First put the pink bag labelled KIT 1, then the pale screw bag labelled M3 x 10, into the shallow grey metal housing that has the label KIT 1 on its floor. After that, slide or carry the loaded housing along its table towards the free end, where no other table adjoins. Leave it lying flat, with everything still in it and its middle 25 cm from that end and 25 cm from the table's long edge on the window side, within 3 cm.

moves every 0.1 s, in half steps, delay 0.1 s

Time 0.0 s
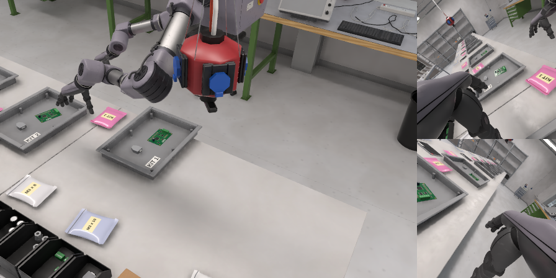C539 R387752673500600500414500551096t515488623i526605624m505606625r484606622l460602603e481664668 L390721561500600500586500449096t515512623i526395624m505394625r484394622l460398603e469650495

hold
R499502509500502504500t500503501i500497501m500496500r500496500l501497501 L498500503503500499500t500497501i500503501m500504500r500504500l501503501
R498506520501506510500t500507501i499493501m500493500r501493500l501495503 L494500506504500500500t500493501i499507501m500507500r501507500l501505503
R499510537501512517500t500510501i499490501m500490500r501491500l501493503 L489500510509500501500t500490501i499510501m500510500r501510500l501507503
R498512553502516524500t500511500i499490500m500490500r501490500l501495503 L485500514513498498500t500490500i499510500m500510500r501510500l501506503
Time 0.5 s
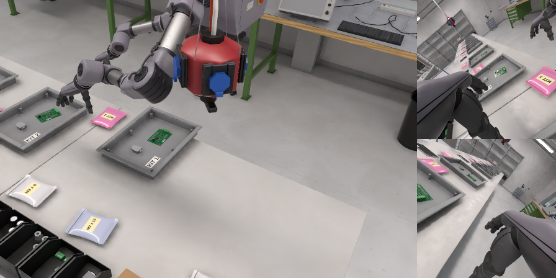C539 R386752674497600500415497552096t515491624i526601626m505602625r484602622l461599605e482666668 L389721561500600502586501449095t515509624i526399626m505398625r484398622l461401605e469651495

R503514565502516532500t500505500i500497500m500495500r500495500l501495502 L480498518517498499500t500495500i500503500m500505500r500505500l501505502
R507510570503516534500t500504500i500497500m500496500r500496500l501496502 L478498522519498500500t500496500i500503500m500504500r500504500l501504502
R515508572503516537500t500511501i500495500m500496500 L476498525522498502500t500489501i500505500m500504500
R522504572503514537500t500501500i500500499m500499500 L475498527522498502500t500499500i500500499m500501500
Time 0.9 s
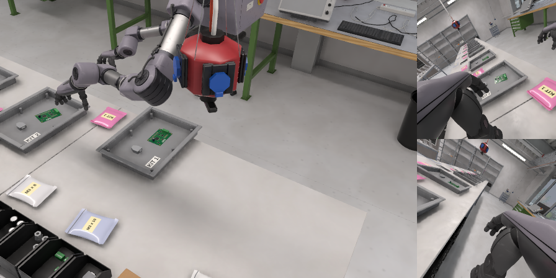C539 R386755689474596503425477562075t515502624i525592626m505593625r485593622l462592608e489674670 L385721566501599515587507451075t515498624i525408626m505407625r485408622l463408608e469655497

R531502573501512538500t500501500i500501500m500499500 L475496527522498502500t500498500i500500499m500501500
R538498572501508538500t500495499i500501500 L475496527522498502500t500504499i500499500
R549492570499504539500 L476496528522496502500
R561486565499502539500t500498500 L476494528522496502500
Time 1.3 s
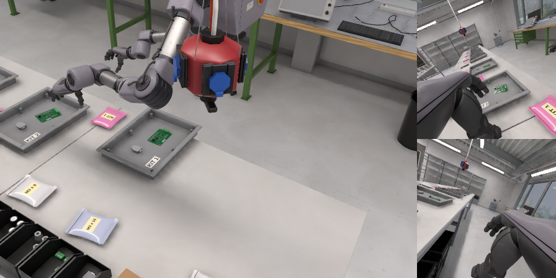C539 R392754704449586507439458567073t515503624i525592626m505591625r485592622l463591608e501683672 L379720573499595531587516454072t515496624i525409625m505409625r485408622l463409608e468661502

R574482559498496538500 L476494528522496502500t500501500
R579476550497492536500 L476494525521496504500
R570480535498490527500e579528505 L482496522519496504500
R548486517497492517500e547518484 L489498514512498503500
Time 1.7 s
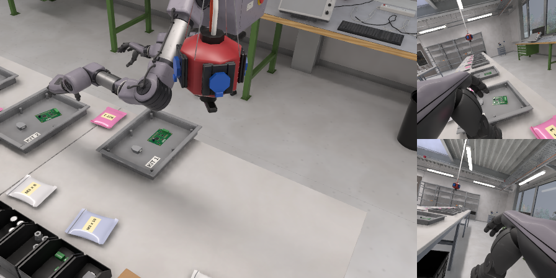C539 R406750716429570504449445566074t515502624i525591626m505591625r485592622l463591608e519692675 L374718579497589545588524460073t515498624i525409625m505409625r485408622l463409608e467667507

R525486508498496508500e524510475 L491498506506500501500
R521486508499498506500e519508481 L492498505504500500500m500499500
R521488508500498504500e521506492 L496498507505498499500
R522494506498496503500 L496498507504498500500
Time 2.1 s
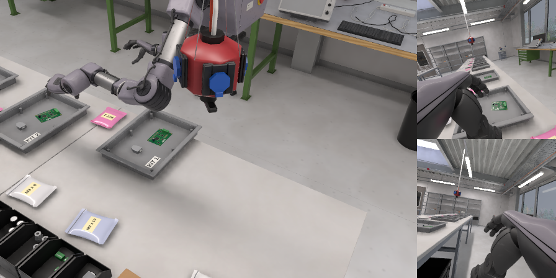C539 R412747718424565499450442565074t515502625i525591626m505591625r485592622l463591608e527695672 L373718581496586550588527461074t515498624i525409625m505409625r485408622l463409608e467669509

R519492507497496505500 L494498506504498500500
R522492506499496506500 L494498506506498501500
R523490505499496506500 L494498506506500501500
R545482506496490507500 L488498512511498502500
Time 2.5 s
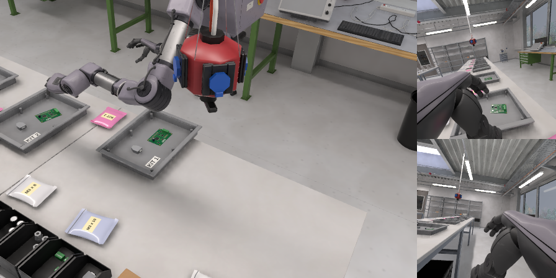C539 R417746719422562496450441564074t515502625i525591626m505591625r485592622l463591608e532696673 L372717582495584554589528464074t515498624i525409625m505408625r485408622l463409608e467670510

R573470507492484509500 L482496522518496501500
R593462505490480505500 L480494530522494502500
R591456501489480503500 L478494529521494504500
R585450495486480501500 L476492528521494504500
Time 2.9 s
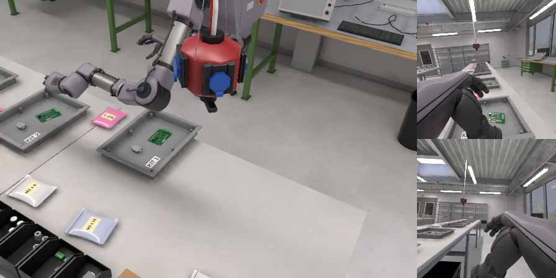C539 R432739719421559484446443561074t515502625i525591626m505591625r485592622l463591608e546698673 L368716587492577564589534470074t515498624i525409625m505408625r485408622l463409608e466673513

R584448492485482498500 L478494529521494504500
R577444488486484496500 L480496530521492501500
R570440484487486494500 L479494527521492501500
R564436483487490494500 L483496525518494501500
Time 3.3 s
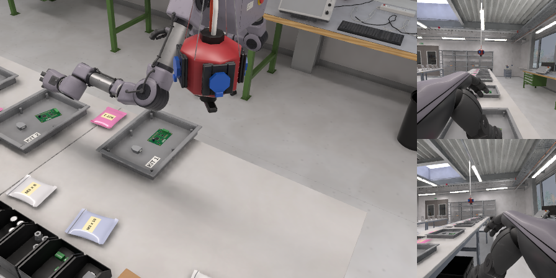C539 R449728717425558469437450559074t515502625i525591626m505591625r485592622l463591608e566696675 L363714594488566574590539480074t515498624i525409625m505408625r485408622l463409608e464677520

R558434481487492494500 L485496521513494501500
R543442484488494497500 L489498514512494500500
R528456489491496499500 L494498510
R512476491496498500500 L495500504504498500500
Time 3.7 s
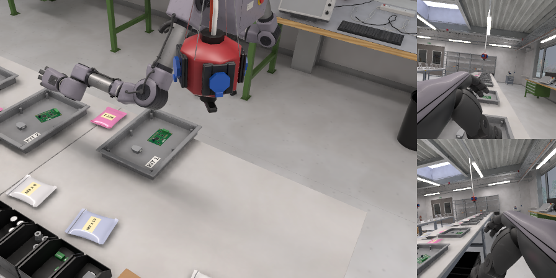C539 R460715713429558460432457560074t515502625i525591626m505591625r485592622l463591608e580691677 L360713598484558580590541488074t515498624i525409625m505408625r485408622l463409608e463680525

R505490496
hold
hold
hold
B500500504
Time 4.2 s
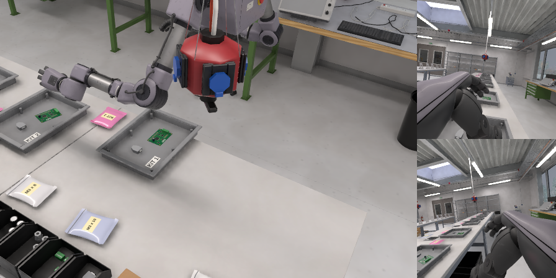C539 R461713712429558459432458560074t515502625i525591626m505591625r485592622l463591608e583690678 L360713598484557580590541489074t515498624i525409625m505408625r485408622l463409608e463680525

B499500513
L500500500 B499501525
B498501536
B498501546
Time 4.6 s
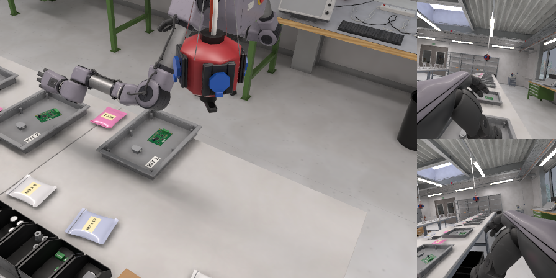C539 R458713709431557457430458558074t515502625i525591626m505591625r485592622l463591608e581690680 L361713592481557580591541492074t515498624i525409625m505408625r485408622l463409608e466680523

B497501555
B497501564
B496501571
B496502576
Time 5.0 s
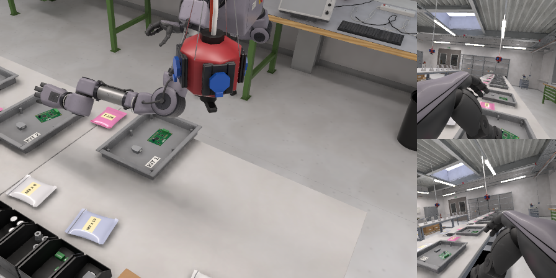C539 R444713696438557447422458546074t515502625i525591626m505591625r485592622l463591608e570690686 L366713565469557576591541506074t515498624i525409625m505408625r485408622l463409608e481680513

B496502579
B496502581
B496501582
R502500501 B496501580
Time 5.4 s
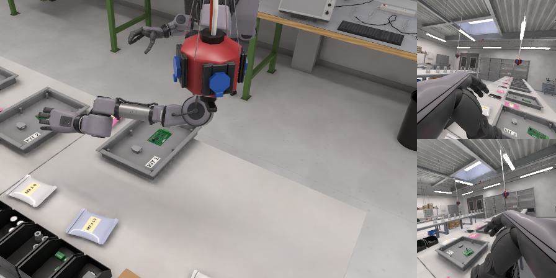C539 R430713676450557435414458530074t515502625i525591626m505591625r485592622l463591608e553690692 L379713532455557568588541524074t515498624i525409625m505408625r485408622l463409608e506680503

B496501580
B496502574
B497502570
B497501563
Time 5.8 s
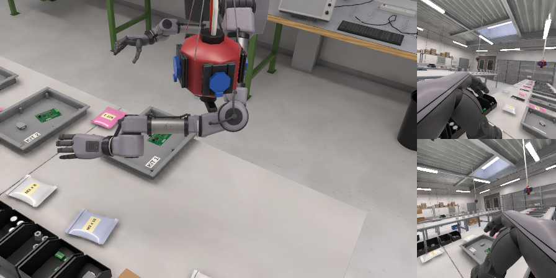C539 R418713647468557425409458507074t515502625i525591626m505591625r485592622l463591608e536690694 L406713495439557554579541545074t515498624i525409625m505408625r485408622l463409608e532680499

B497501553
B498501544
B499501533
B499500523
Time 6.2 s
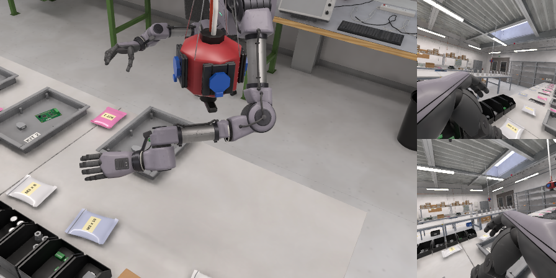C539 R415713628481558420409458492074t515502625i525591626m505591625r485592622l463591608e523690693 L427713476431557544571541558074t515498624i525409625m505408625r485408622l463409608e551680500

B499500511
hold
hold
hold
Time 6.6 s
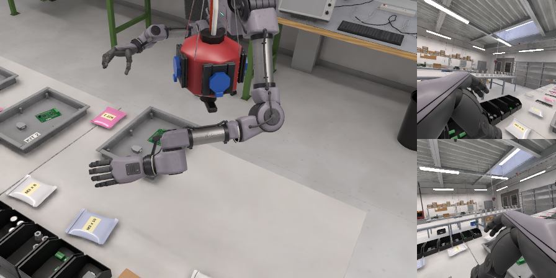C539 R414713622484558420410458488074t515502625i525591626m505591625r485592622l463591608e520690692 L433713471429557541568541561074t515498624i525409625m505408625r485408622l463409608e556680501

hold
hold
R500504500 L500504500
R500514500e500514500 L500514500e500514500
R500526500e500528500 L500526500e500528500
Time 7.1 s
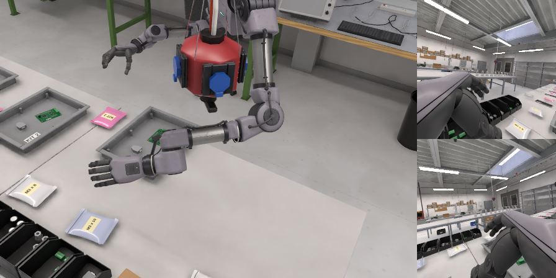C539 R414714623484557420410458488074t515502625i525591626m505591625r485592622l463591608e520690692 L433714471429557541568541561074t515498624i525409625m505408625r485408622l463409608e556681501

R500538500e500540500 L500538500e500540500
R500548500e500542500 L500548500e497544501
R500556500e498544499 L500556500e497546501
R500548500e500542500 L500548500e497542501
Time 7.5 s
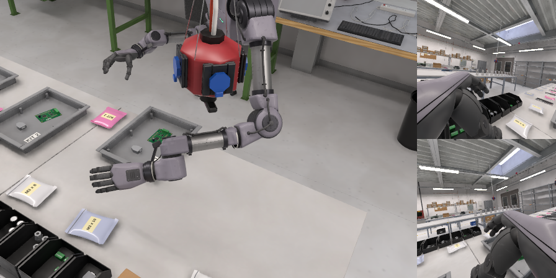C539 R414721622484558420410458488074t515502625i525591626m505591625r485592622l463591608e520697692 L433722471429557541568541561074t515498624i525409625m505408625r485408622l463409608e555688501

R500544500e500542500 L500544500e500542500
R500542500e500544500 L500542500e500544500
R500544500e500544500 L500544500e500544500
R500540500e500542500 L500540500e501542498
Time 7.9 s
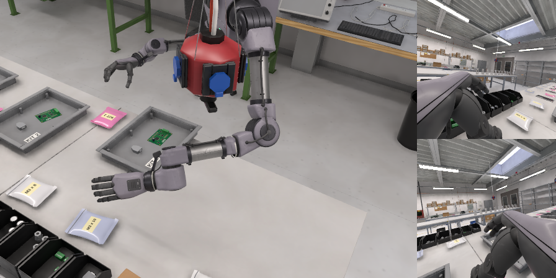C539 R414731622484557420410458488074t515502625i525591626m505591625r485592622l463591608e520706692 L433731471429557541568541561074t515498624i525409625m505408625r485408622l463409608e555697501

R500540500e500542500 L500540500e501542498
R500542500e500542500 L500542500e501542498
R500542500e500542500 L500542500e500542500
R500544500e500542500 L500542500e500542500
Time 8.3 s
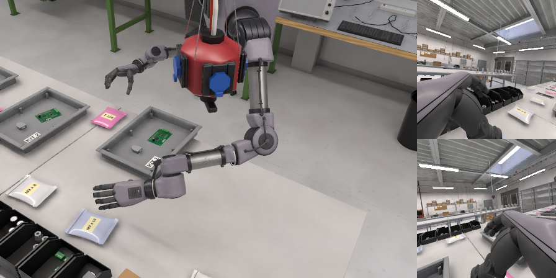C539 R414740622484557420410458488074t515502625i525591626m505591625r485592622l463591608e520715692 L433740472429557541568541561074t515498624i525409625m505408625r485408622l463409608e555706501

R500542500e500542500 L500542500e500542500
R500542500e500542500 L500542500e500542500
R500538500e500542500 L500540500e501542498
R500536500e501542503 L500536500e503542499
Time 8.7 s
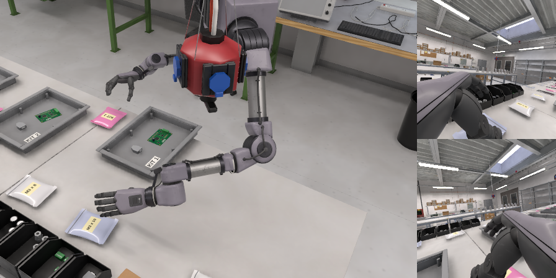C539 R414749622484557420410458488074t515502625i525591626m505591625r485592622l463591608e520724692 L433749471429557541568541561074t515498624i525409625m505408625r485408622l463409608e555715501

R500528500e501540503 L501528498e504538498
R500516500e501524503 L501514498e504522498
R500504500 L500504500
hold
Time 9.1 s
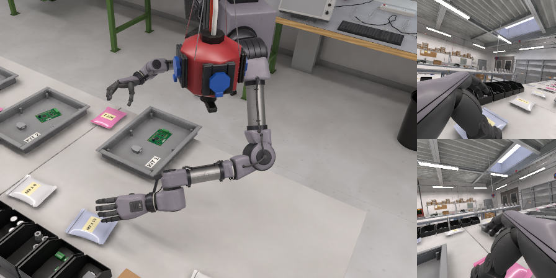C539 R414755623484557420410458488074t515502625i525591626m505591625r485592622l463591608e520732692 L433755471429557541568541561074t515498624i525409625m505408625r485408622l463409608e556722501

hold
L500502500
hold
R497510501 L495510501
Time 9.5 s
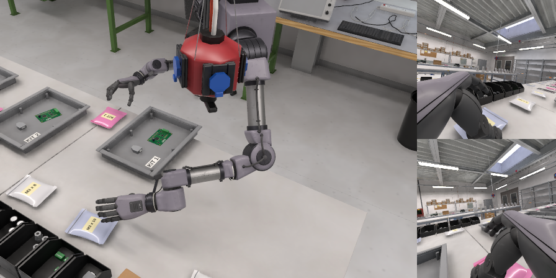C539 R414755623484557420410458488074t515502625i525591626m505591625r485592622l463591608e520731692 L433755471429557541568541561074t515498624i525409625m505408625r485408622l463409608e556722501

R495526504503502499500 L487524502499502497500
R490546508505502499500 L479544504496504495500
R488562512507502500500 L472560504494504494500
R489566510505502499500 L474566505496504495500
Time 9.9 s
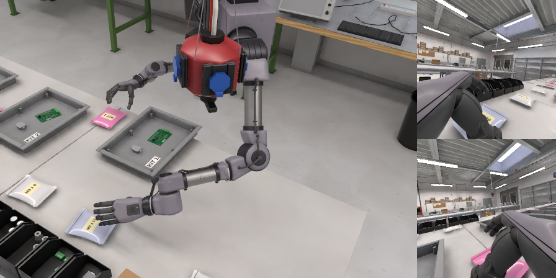C539 R413761623484559421410459488074t515502625i525591626m505591625r485592622l463591608e519732691 L430761472431560541570541559074t515498624i525409625m505408625r485408622l463409608e552724503

R493558508 L482560503498504496500
R498548503503500499500 L493550500
R499538502 L498538499
R499522502 L502524501
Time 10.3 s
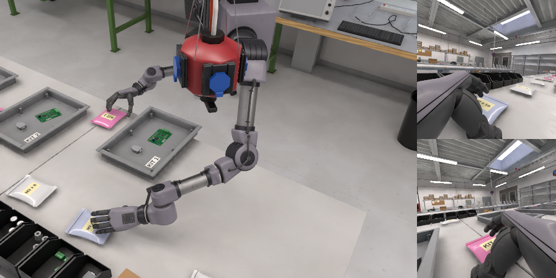C539 R411773625483561423409460488074t515502625i525591626m505591625r485592622l463591608e516733690 L427773472433561541572540557074t515498624i525409625m505408625r485408622l463409608e542726505

R500510500
L501502498
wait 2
Lt499499500
R498504499501498503500t499503500i500497500m500496500r500496500l501497501 L497504501497502501500t500495500i500504500m500504500r500504500l501503501
R497506498t499504500i500495500m500495500r500495500l501496501 L496506500496504502500t500494500i500505500m500505500r500505500l501504501
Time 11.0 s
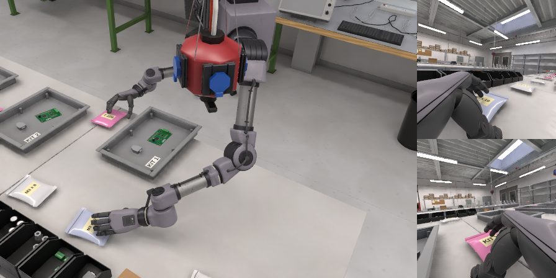C539 R411775625483562423409460487073t516503625i525591626m505591625r485592622l463591608e515733689 L427775473433561541572540557074t515498624i525409625m505408625r485408622l463409608e541726506

R495504497501496505500t499504500m500495500r500495500l501496501 L494504499496504502500t499494500i500505500m500505500r500505500l501504501
R494504494500496507500t498504500i500495500m500495500r500495500l501495500 L494502499496504502500t498495500i500505500m500505500r500505500l501505500
R494504494500496507500t498503500i500495500m500495500r500495500l501496500 L493502500495504504500t499495500i500505500m500505500r500505500l501504500
R494502494501496505500t498503500i500495500m500495500r500495500l501497500 L493502500493504503500t499496500i500505500m500505500r500505500l501503500
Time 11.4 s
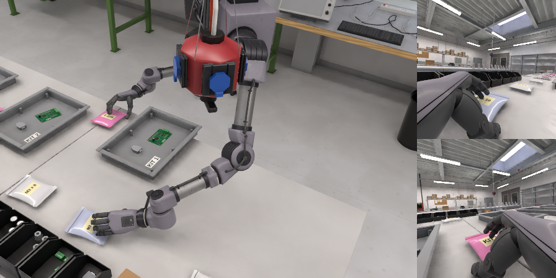C539 R411775624483561423411457485062t517508625i524586625m505585625r486586622l464585610e514733689 L426776472433562542573543554060t516490624i524415625m505414625r486415622l464415610e538725505

R495502497503496507500t498503500i500495500m500495500r500495500l501496500 L494500499493504503500t499496500i500505500m500505500r500505500l501504500
R495502497501496505500t498503500i500495500m500495500r500495500 L492500498495504504500t499497500i500505500m500505500r500505500
R493504496500494507500t498503500i500495500m500495500r500495500l501497500 L494502499495504504500t499496500i500505500m500505500r500505500l501503500
R494502494500494507500t498504500i500495500m500495500r500495500l501497500 L494502499496506502500i500505500m500505500r500505500l501503500
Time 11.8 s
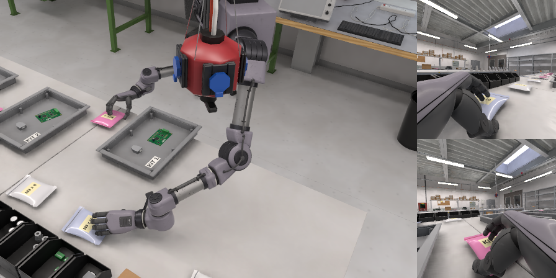C539 R410776624483562423413454482050t517513625i523579625m505578625r486579622l465580610e512733690 L424776472433562541573547550048t516484624i523422625m505421625r486421622l465420610e535725504

R493502496503496507500t498504500i500495500m500495500r500495500l501496500 L494502499495506501500t499497500i500505500m500505500r500505500l501503500
R496502495501496505500t498504500i500495500m500495500r500495500 L494502499496504502500t499497500i500505500m500505500r500505500l501503500
R496502495501496505500t498504500i499495500m500495500r500495500l501497500 L493502500495504504500t499497500i500505500m500505500r500505500l501503500
R495502497501496505500t498504500i500495500m500495500r500495500l501496500 L493502500495504504500t499497500i499505500m500505500r500505500l501503500
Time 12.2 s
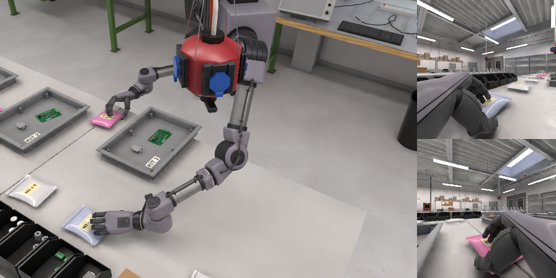C539 R408776622484562423416451478038t517519625i523573625m505572625r487573622l466576610e509733690 L423776472433562542574550546037t516480624i523428625m505427625r487427622l466424610e532724503

R493502496500496507500t499504500i499495500m500495500r500495500 L494502499493504503500t500497500i499505500m500505500r500505500l501503500
R495504497500496507500t499505500i499495500m500495500r500495500l501496500 L494502499495504501500t500497500i499505500m500505500r500505500l501503500
R495504497501494505500t499505500i499494500m500495500r500495500l501496500 L494502499496504502500t499497500i499506500m500505500r500505500l501504500
R495502497501494505500t499504500i499494500m500495500r501494500l501496500 L494502499496504502500t499496500i499506500m500505500r500505500l501504500
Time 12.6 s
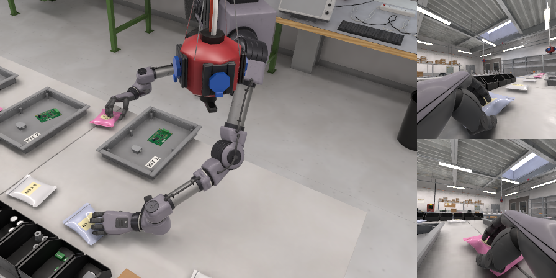C539 R407777622483561423419447476026t516525625i522566626m505565625r487567622l467571610e507733689 L422776472433562541574553541027t516476624i522434626m505434625r487433622l467428610e529723503

R493502496501496505500t499504500i499494500m500495500r501494500l501495500 L493502496495506504500t499497500i499506500m500505500r500505500l501505500
R495502497501496505500t500505500i499494500m500495500r501494500l501495500 L494504499495506504500t500496500i499506500m500505500r500506500l501506500
R495504497501496505500t500505500i499494500m500495500r501494500l501494500 L495504497495504501500t500496500i499506500m500505500r501506500l501506500
R494504499501496505500t500505500i499494500m500495500r501494499l501494500 L494504499495504501500i499506500m500505500r501506500l501506500
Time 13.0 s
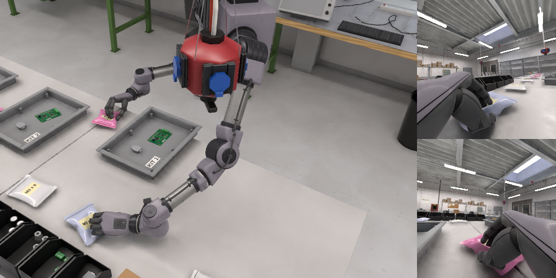C539 R406777621483561423422444472013t515530625i521559626m505559625r488560622l468565610e504733689 L420777471433561541574556537015t515472624i521442626m505440625r488439622l468434610e524721501

R494502499501496505500t500505500i499493500m500495500r501493499l501494500 L494504499496504502500t500496500i499507499m500506499r501506500l501506500
R492504498501494505500t500506500i499493499m500495500r501494499l501493500 L494504499495504504500i499507499m500506500r501506499l501507500
R495504497501494505500t499506499i499493498m500494499r501494499l501493500 L495506497496504502500t499496500i500506499m500505500r501507499l501507499
R497506498t499507499m500494499r501494499l501493499 L497506498496506502500t499495500m500505500r501506499l501507499
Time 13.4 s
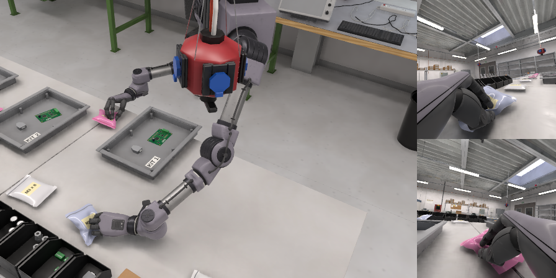C539 R405777621483561423426441469003t516535625i521552626m505553626r489555622l470558610e501733689 L419777471433561541574559533004t516468624i521450625m505447625r489446622l470442610e519718501

R498506499500498500500t499506498i500496498m500499499r501493499l502492499 L498506499497504501500t499494500m500506499r500501500l501506500
R500506500500498500500t500510497i500494498m500499499r500498499 Lt500495500
Rt501515495i499492497m500497498r500497499 Lt500492498i500503499m500502499r500502499l501504500
Rt501515495i499491496r500497498l500497499 Lt501487496i500505498m500504498l500503499
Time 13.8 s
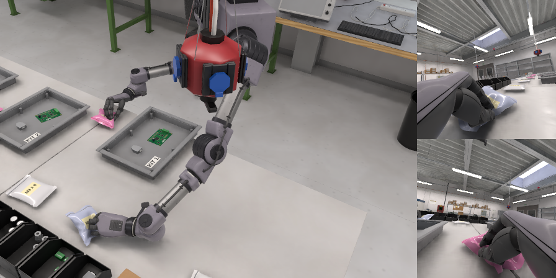C539 R404777620483561423428439467000t516536625i521551626m505551625r489551622l471551610e500733688 L418777470432561541573561529000t515467626i520452625m505451626r489448622l471448610e514715499

Rr500497499 Lt501484495i499507497m500505498l501503499
Ri499491497
Ri499490497
R504506500 L505506503m500505497
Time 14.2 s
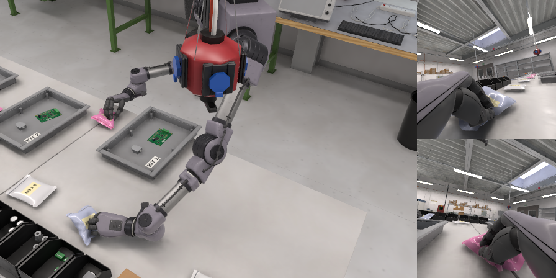C539 R404777620483561423428439467000t516537625i521552626m505550625r489551622l471551610e500733688 L418777470433562541574561529000t515465625i520452625m505451626r489449622l471449610e514715499

R504490500499502495500 L505490503504498498500
R503470502497504493500 L505470503508496495500
R503438502496508491500r500498499 L505438503511492497500
R500412500494510487500 L500410500513490498500r500501500
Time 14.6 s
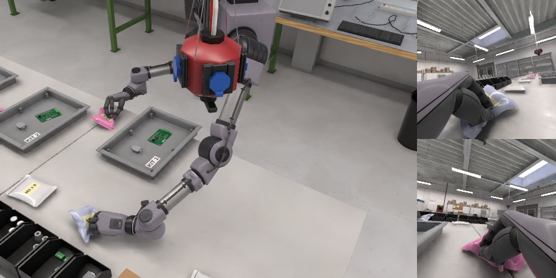C539 R404775620483561423427440468000t515537625i521551626m505550625r489550622l471549609e501733689 L418776470433562541574560530000t515465625i521452625m505451626r489450621l472451609e521719500

R499402497494510487500 L500400500514490497500
R501404498493510489500 L499402502514490497500
R501422498494508491500 L499420502510492499500r500501500
R500446500496506495500 L499446502507494500500
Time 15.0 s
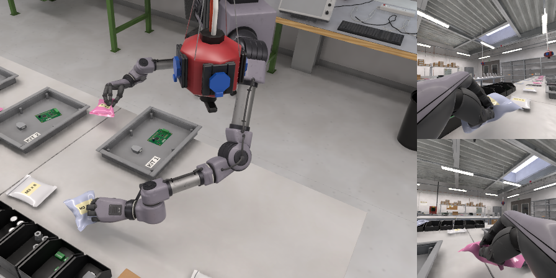C539 R404755620484560422419446476000t515537625i521551626m505550625r489549621l472549609e507732693 L419755470432560542574554541000t515465625i521452625m505451626r489451621l472452609e536722500

R498470499498504496500 L499470502
R498490499498502499500 Lr500501500
R501500498 L499500502502500501500
hold
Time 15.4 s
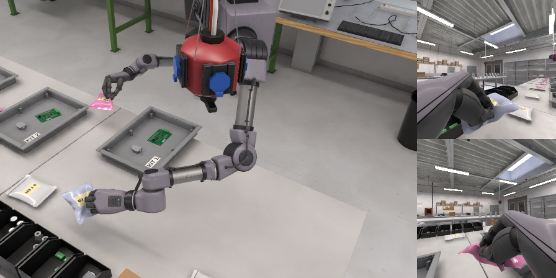C539 R404748620483559421417448479000t515537625i521551626m505550625r489549621l472549609e508732693 L419748470431559542573552545000t514465625i521451625m505451626r489452621l472452609e539722499

R500500500 L500500500r500501500
hold
hold
Lr500501499
hold
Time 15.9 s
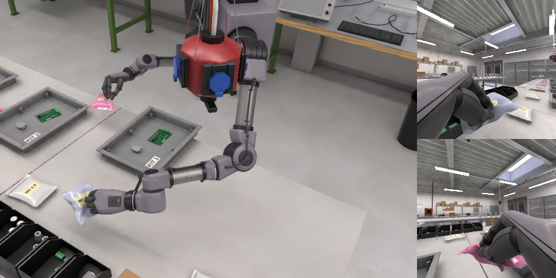C539 R404748620483559421417448479000t515537625i521551626m505550625r489549621l472549609e508732693 L419748470431559543572552545000t514464625i521451625m505450626r489453621l472452609e539722499

hold
hold
Lr500499500
hold
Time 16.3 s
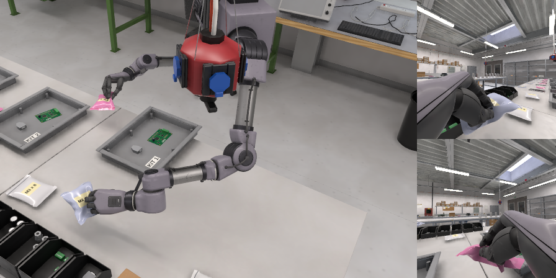C539 R404748620483559421417448479000t514537625i521551626m505550625r489549621l472549609e508732693 L419748470431559543572552545000t514464625i521451625m505450626r489454621l472452609e539722499

hold
hold
hold
Lr500499500
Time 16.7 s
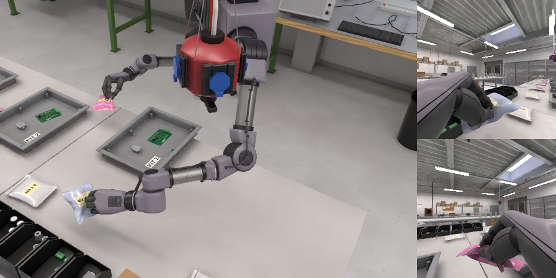C539 R404748620483559421417448479000t514537625i521551626m505550625r489549621l472549609e508732693 L419748470431559543572552545000t514464625i521451625m505450626r489453621l472452609e539722499

hold
hold
hold
hold
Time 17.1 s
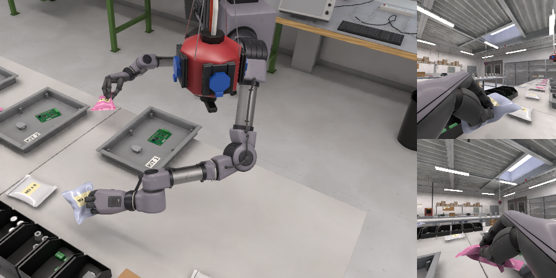C539 R404748620483559421417448479000t514537625i521551626m505550625r489549621l472549609e508732693 L419748470431559543572552545000t514464625i521451625m505450626r489452621l472452609e539722499

hold
Lr500499500
hold
hold
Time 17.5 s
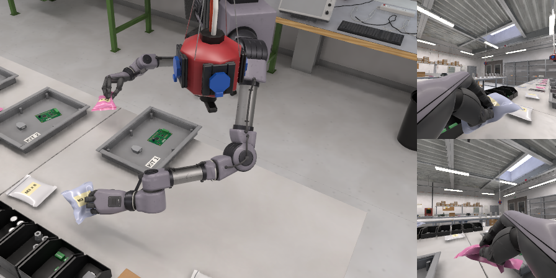C539 R404748620483559421417448479000t514537625i521551626m505550625r489549621l472549609e508732693 L419748470431559543572552545000t514464625i521451625m505450626r489452621l472452609e539722499

hold
hold
hold
hold
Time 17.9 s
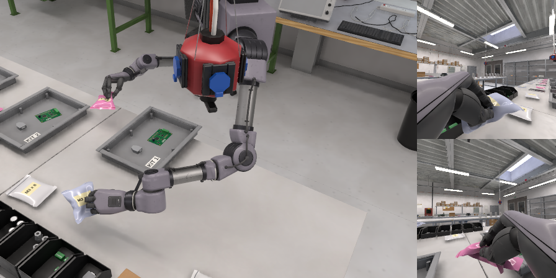C539 R404748620483559421417448479000t513537625i521551626m505550625r489549621l472549609e508732693 L419748470431559543572552545000t514464625i521451625m505450626r489451621l472452609e539722499

hold
hold
hold
hold
hold
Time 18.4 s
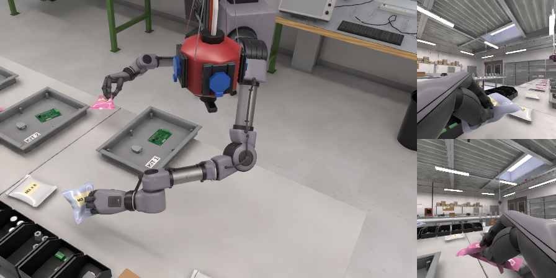C539 R404748620483559421417448479000t513537625i521551626m505551625r489549621l472549609e508732693 L419748470431559543572552545000t514464625i521451625m505450626r489451621l472452609e539722499

hold
hold
hold
hold
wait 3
